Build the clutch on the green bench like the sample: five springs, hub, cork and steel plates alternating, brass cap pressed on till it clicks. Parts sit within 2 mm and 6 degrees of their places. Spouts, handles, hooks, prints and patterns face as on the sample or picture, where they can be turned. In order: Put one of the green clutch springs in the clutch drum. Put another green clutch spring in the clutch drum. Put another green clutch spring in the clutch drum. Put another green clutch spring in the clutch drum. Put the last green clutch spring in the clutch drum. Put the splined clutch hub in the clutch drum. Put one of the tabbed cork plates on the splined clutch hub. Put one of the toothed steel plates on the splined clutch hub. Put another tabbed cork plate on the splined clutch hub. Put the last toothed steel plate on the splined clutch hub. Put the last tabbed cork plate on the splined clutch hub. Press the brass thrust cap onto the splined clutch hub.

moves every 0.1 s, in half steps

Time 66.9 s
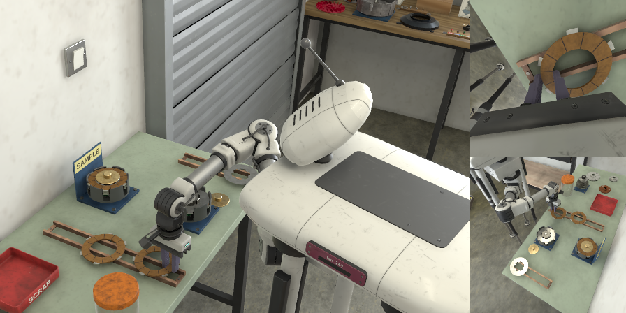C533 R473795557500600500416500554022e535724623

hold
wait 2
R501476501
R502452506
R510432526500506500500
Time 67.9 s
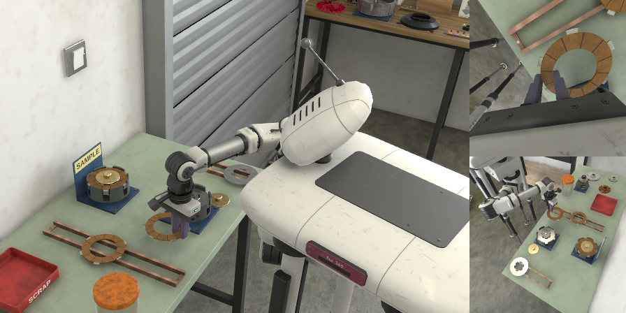C533 R479775575499600500424500565022e555720622

R535476600501520499500
R535482600501520499500
R536484601501520499500
R535486600501520499500
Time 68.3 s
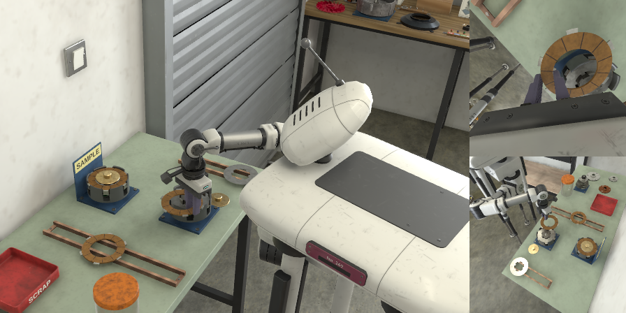C533 R487771597500600500435500576022e573723619

R534490596500520500500
R527498575501516501500
R519504552503512500500
R510504526
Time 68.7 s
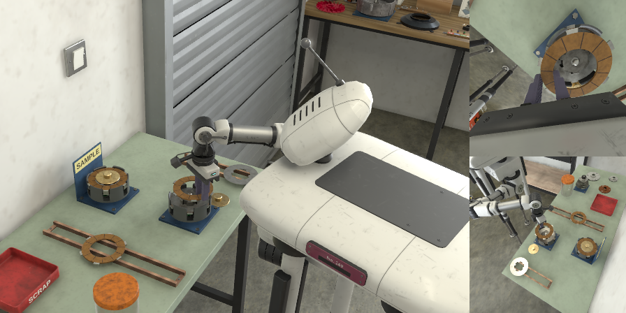C533 R492771612500600500443500582022e582726617

hold
hold
hold
R490512501495500497500
R483524505489500494500
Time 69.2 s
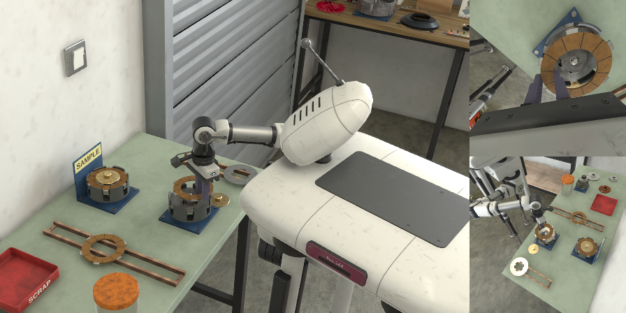C533 R492772612501600499443501582022e581726617

R483526505492500494500
R491522502
R497516500500500500500
R500514500
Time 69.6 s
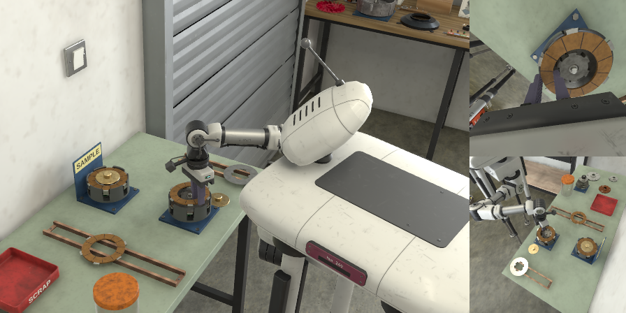C533 R489777613504600495443506582022e577728619

R500512500
R500510500500500500510
R500506500500502500507
hold
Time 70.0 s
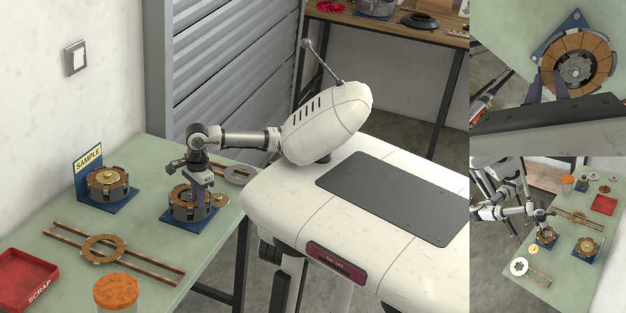C533 R489779613504600495444506582022e577729619

R500500500500500500500
hold
hold
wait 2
R501478501
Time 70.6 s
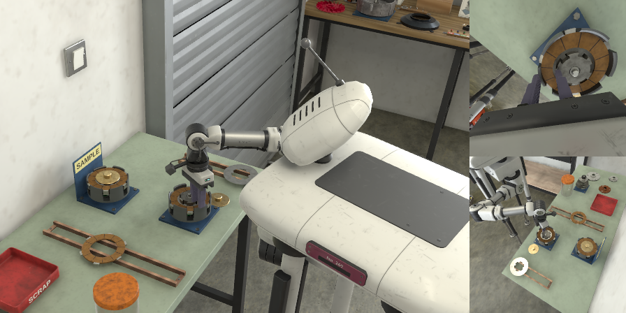C533 R489779613504600495444506582029e577729619

R504458507500500500511
R520456525
R538466549501498501500
R552484568501496501500
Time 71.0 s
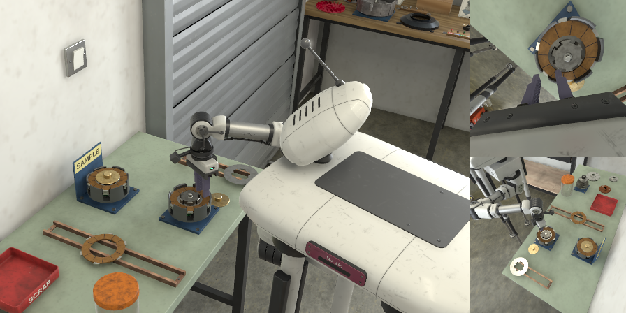C533 R493771618503600495443506582034e581727617

R560504580501496501500e551500476
R564518585e551490471
R564522585503498500500e543500476
R564524585504496502500
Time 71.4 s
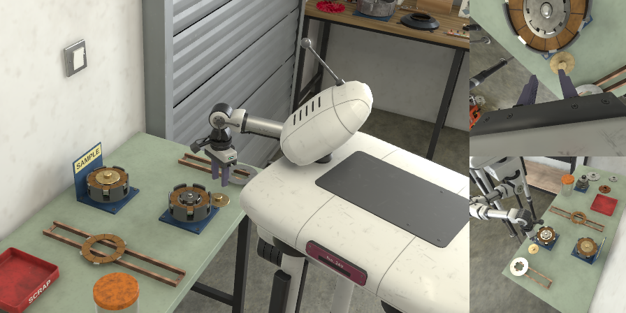C533 R505773634502600496442505581040e591727612

R563524583
R564524582503498500500
R563524583503496500500
R563524583504496502500
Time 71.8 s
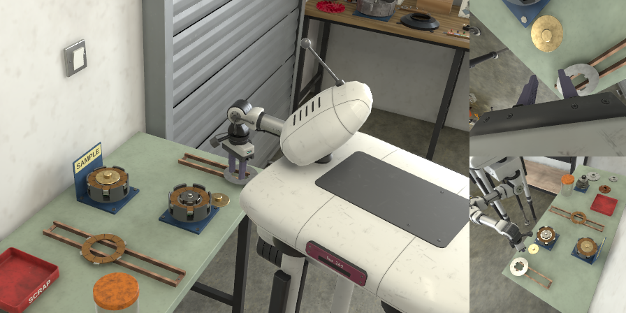C533 R521778655501600498439502579040e597732610

R559524579
R547518562501498501500
R534512545
R518506524
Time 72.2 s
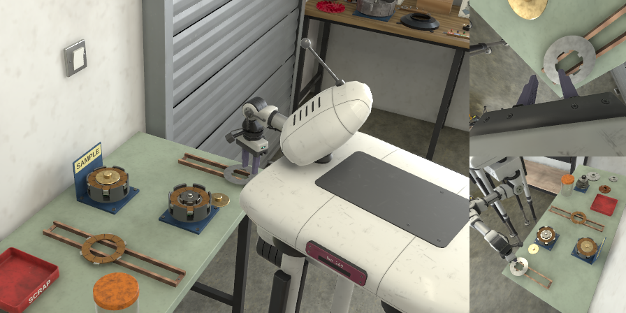C533 R532782669500600499438501578040e599736610

hold
hold
R499500499501500499500
hold
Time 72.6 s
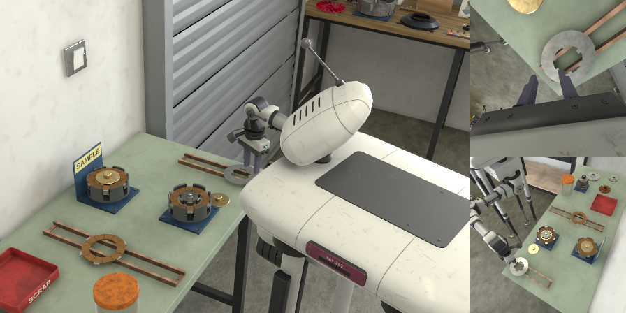C533 R532783670500600499438501578040e599736610

hold
R496502498500506500500
R493504498500514500500
R489508496500522500500
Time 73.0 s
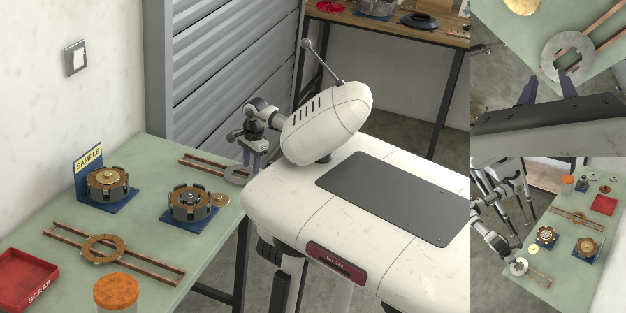C533 R531783670500600500442500581040e598736610

R486510496500528500500
R485514495500532500500
R486518496501532501500
R486522496501532501500
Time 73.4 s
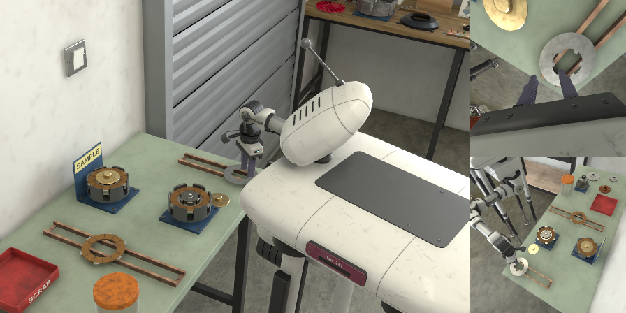C533 R528786669500600500462500592040e597736610

R486526496500530500500
R489532496500522500500
R493536498500514500500
R499528499
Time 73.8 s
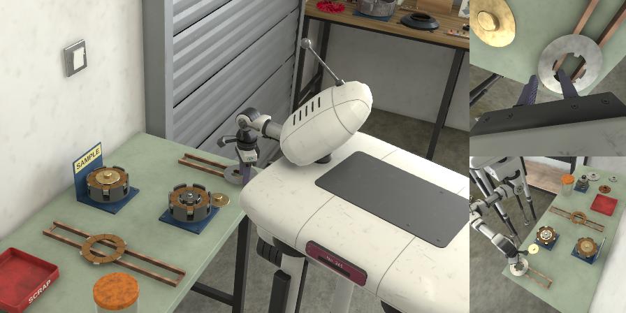C533 R526793668500600500478500598040e597739611

R499518499
hold
hold
hold
R500504500500500500460
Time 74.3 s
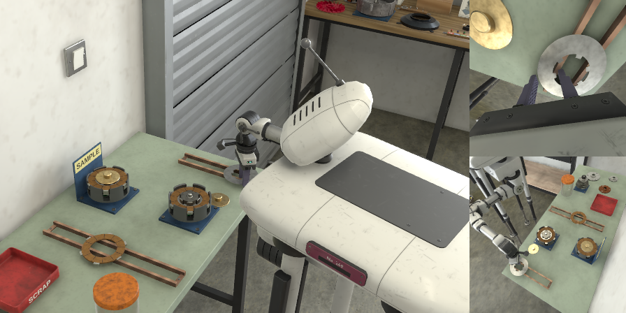C533 R526795668500600500479500598040e597740611

hold
hold
hold
hold
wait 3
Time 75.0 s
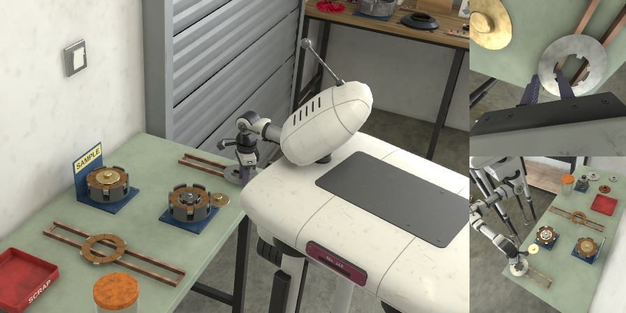C533 R526795668499600501479499598032e597740611

R499482499
R498458494499498499500
R486434481500496500500
R471428461500492500500
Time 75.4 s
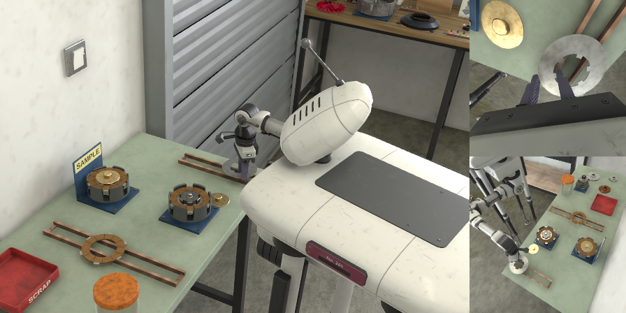C533 R525787666500600500478500597032e597736611

R457438442500488500500
R449454427500484500500
R444470421500484500500
R443480420500484500500
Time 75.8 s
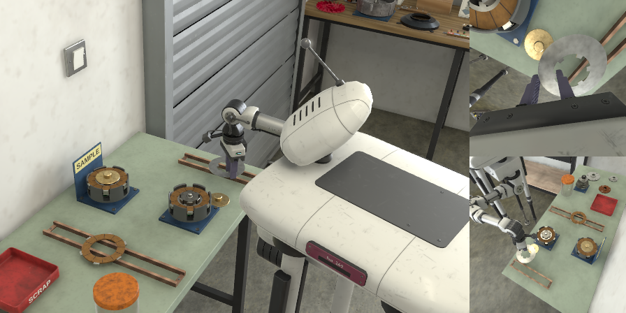C533 R514776651500600501467499595032e595730611

R441486418499482501500
R441488418499482501500
R440488417499482501500
R440490417500484500500
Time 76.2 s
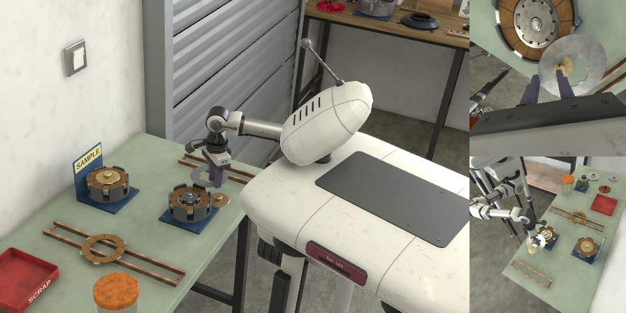C533 R500773631500600500454500589032e589727613

R441492418500484500500
R447494424499484501500
R458500441499488501500
R471506459501492501500
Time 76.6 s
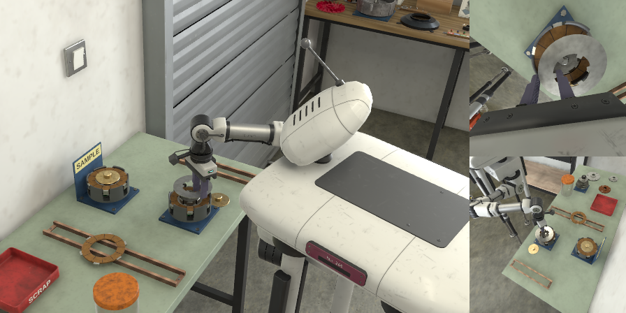C533 R489773616500600500445500583032e581724617

R486506478
R495502494500498500500
hold
hold
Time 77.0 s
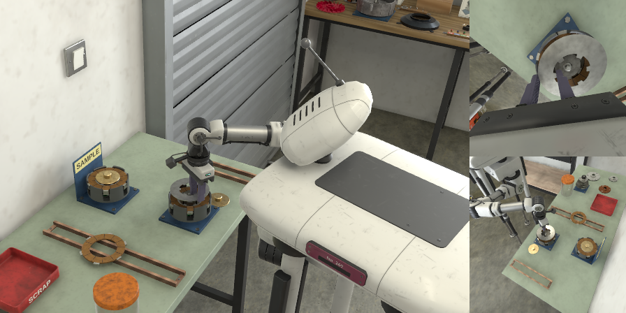C533 R488773614500600500444500583032e579724617

R500508500495500497500
R499518499492500494500
R499520499493500495500
R500518500
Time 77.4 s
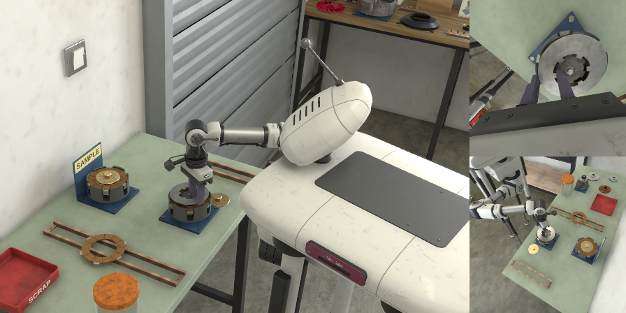C533 R488777614503600496444505582032e577725619

R500514500
R500512500
R501506499
R501502499500500500510
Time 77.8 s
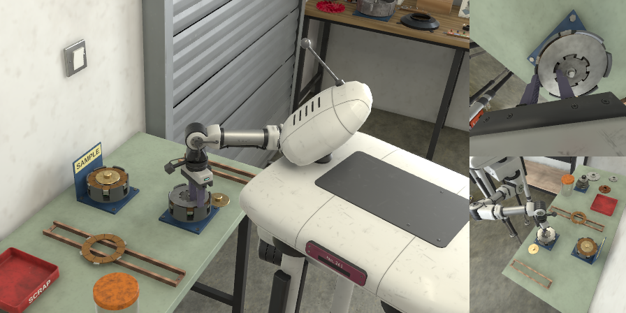C533 R488779614503600496444505582032e577727619

R500500500500500500507
R500500500
hold
hold
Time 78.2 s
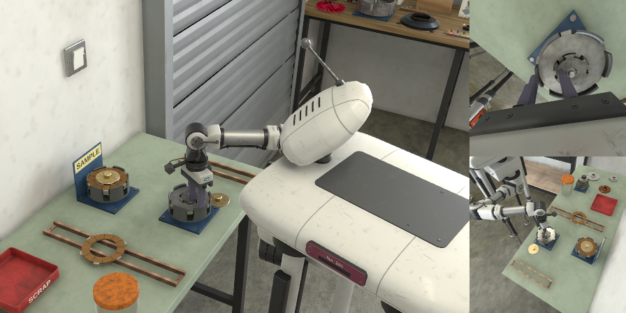C533 R488779614503600496444505582039e577727619

hold
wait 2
R499478499
R493456495500500500490
R474454480
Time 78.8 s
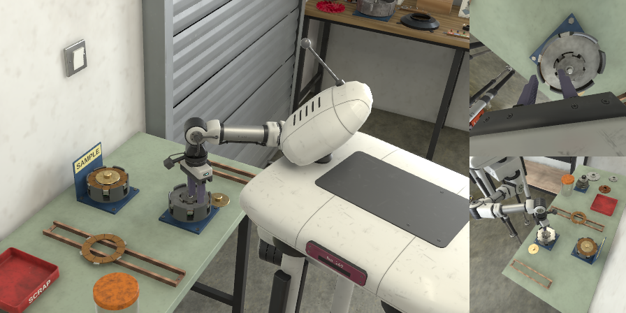C533 R487773613503600496444505582039e576724618

R453466462501498501500
R433488445501494501500
R422504436503494500500
R418516431501494501500
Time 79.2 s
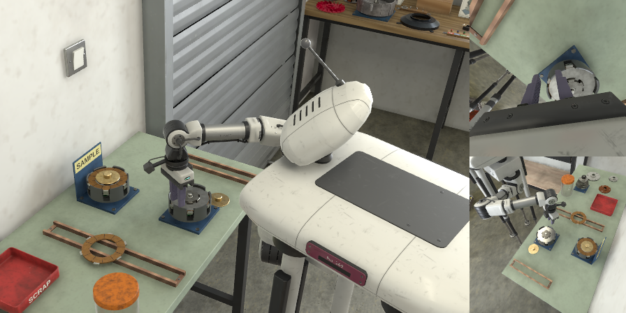C533 R474771603502600497441504581029e562720621

R418522431501494501500
R419522433501496501500
R418522434501496501500
R419524433503494503500
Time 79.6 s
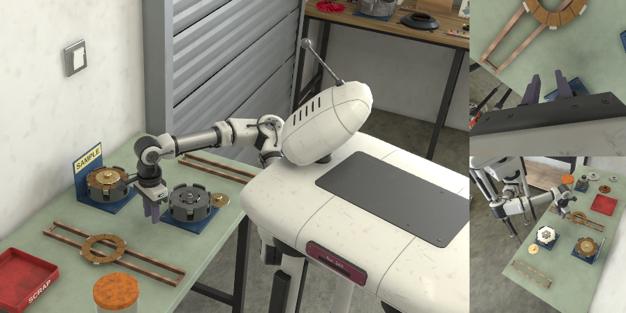C533 R454776586502600498438502578029e540718621

R420524434503494503500
R420524434501494501500
R423522437501494501500
R438518448
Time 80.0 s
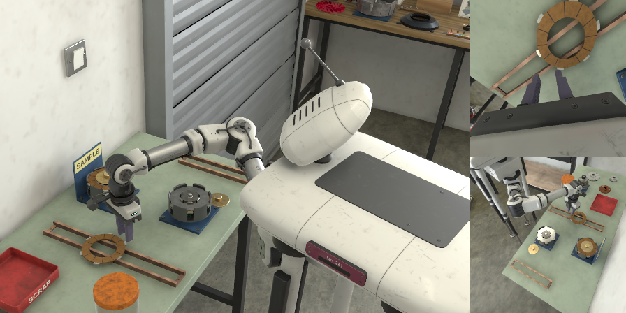C533 R437781572501600500434501575029e518719617

R457512463500498503500
R478506482
R493502495
hold
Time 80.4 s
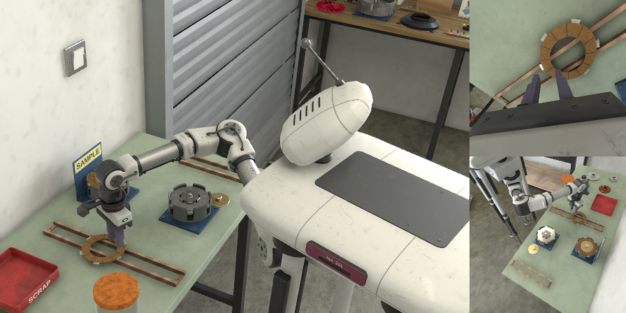C533 R433782568500600500434500575029e511720615

hold
hold
hold
R497502497500506500500
R491506492500514500500
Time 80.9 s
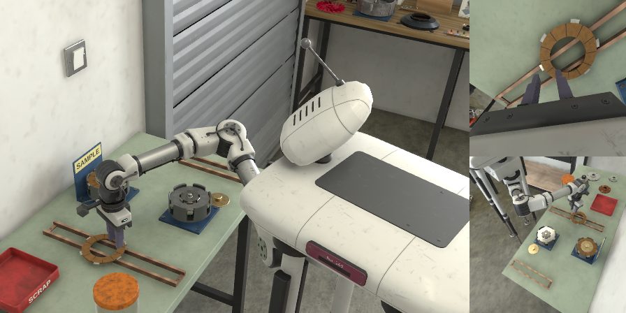C533 R433783568500600500436500577029e511720615

R484512488500522500500
R481518485500528500500
R480524483501530501500
R481530485501530501500
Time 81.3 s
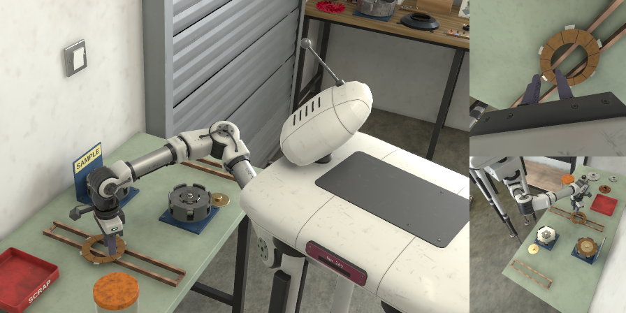C533 R429787565500600500453500589029e506720612

R485536489500522500500
R492540494500514500500
R496530496500506500500
R499518499
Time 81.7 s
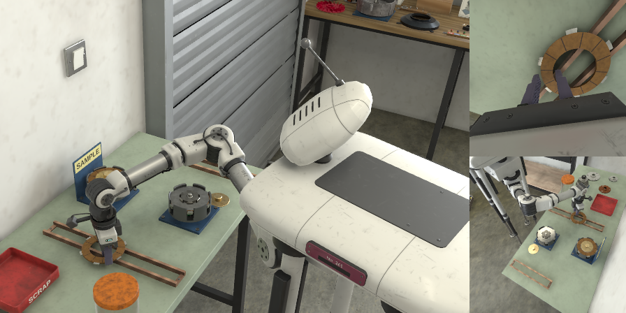C533 R427794563500600500462500592029e503723612

hold
hold
R500500500500500500470
hold
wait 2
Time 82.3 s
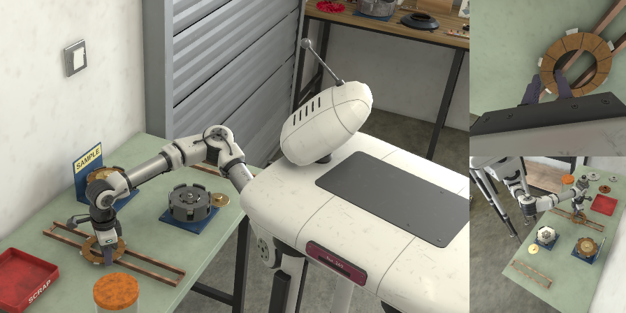C533 R427795563500600500462500592029e503723612

hold
hold
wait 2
R501478501
R504454504
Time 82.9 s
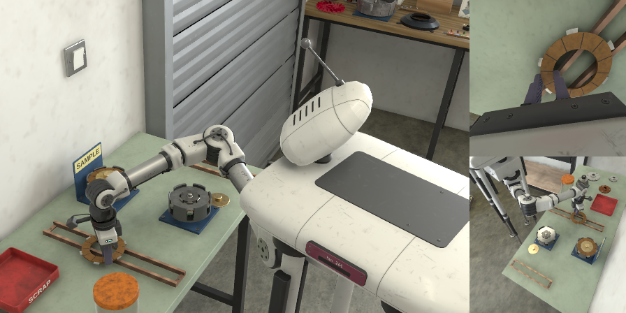C533 R427793563500600500462500592022e503723611

R520436517500498500500e529488512
R539428532500496500500e547502526
R557440549500494500500
R569456559500492500500
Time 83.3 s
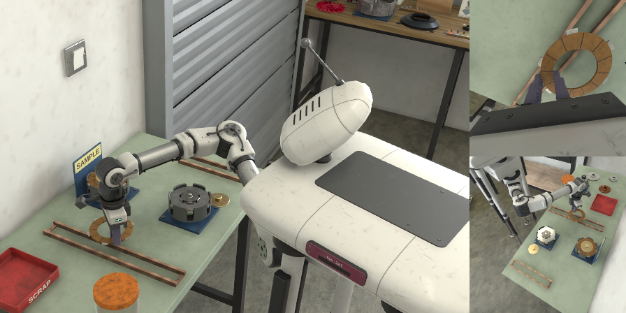C533 R433780568500600500460500592022e513721616

R575470564501492499500
R578480564500492497500
R578486567499492499500
R578488567500494500500
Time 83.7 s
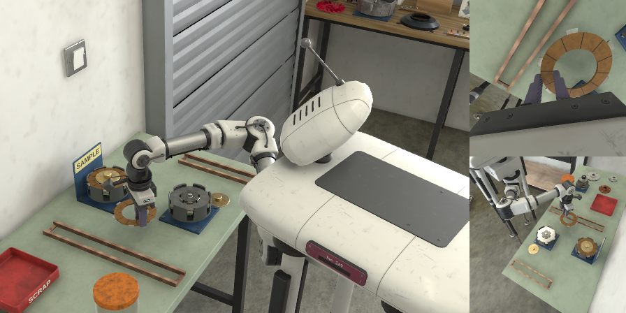C533 R451774584500600500454500589022e534720622

R580488566501494499500
R580488566501492499500
R578488567499492499500
R578488567499492499500e594508492
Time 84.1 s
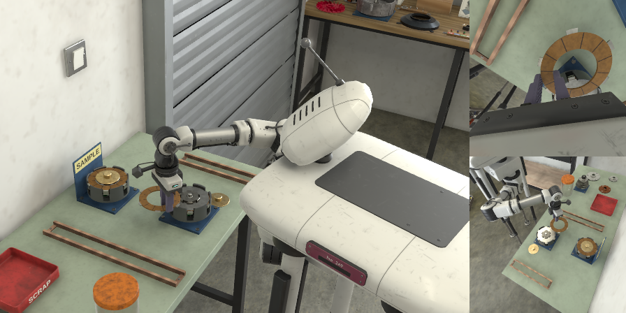C533 R467772597500600500449499586022e556722623

R577490566500492500500e590502484
R573494561501492499500
R558502547501494499500
R540506534
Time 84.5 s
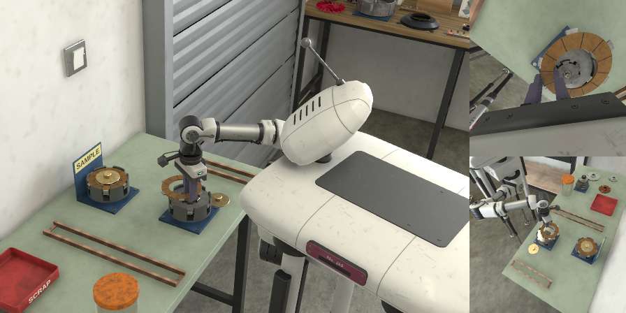C533 R484770612500600500444500583022e573725620

R520504517500498500500
R505502506
hold
hold
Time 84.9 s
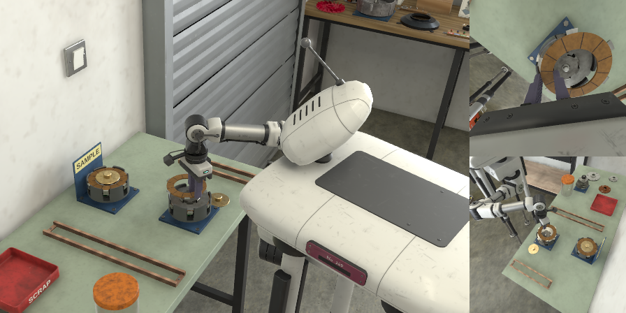C533 R487771614500600500443500582022e576726619

R507512496496500496500
R515524492492502494500
R513526494492502494500
R507522496495500497500
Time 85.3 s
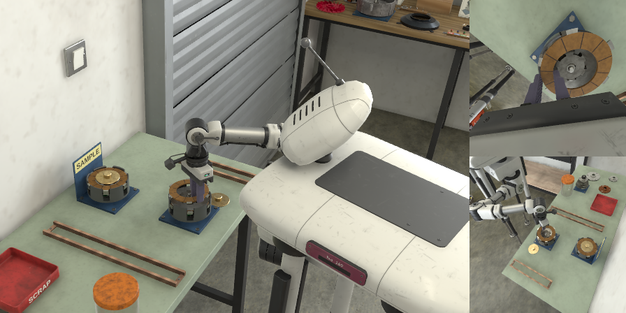C533 R488774613503600496444505583022e577728619

R503518497
R501514499
R501512501
R501510501500500500510
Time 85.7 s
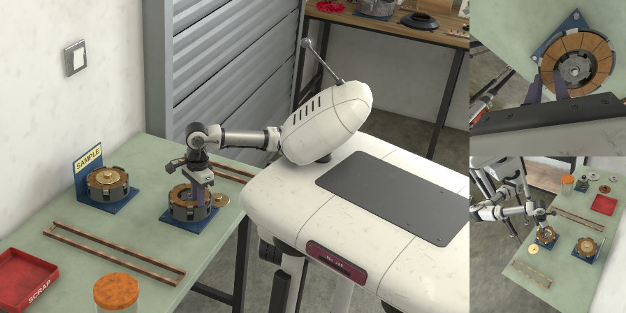C533 R489778613504600495444506583022e577729620

R500506500500500500507
hold
hold
hold
